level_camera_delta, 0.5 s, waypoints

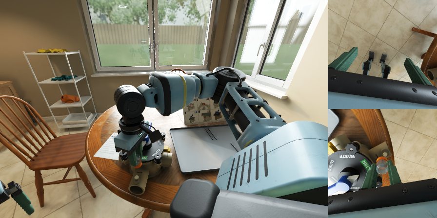R -91 336 300, -1 100 0, -37 0 -93, 24. L -350 342 108, 0 100 0, 56 0 83, 110. Base. Head -56 27. Camera 1270, 0 45 89, 100 0 0

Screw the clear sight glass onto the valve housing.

R495507493500499501476 L501500500 B500500500 E500499
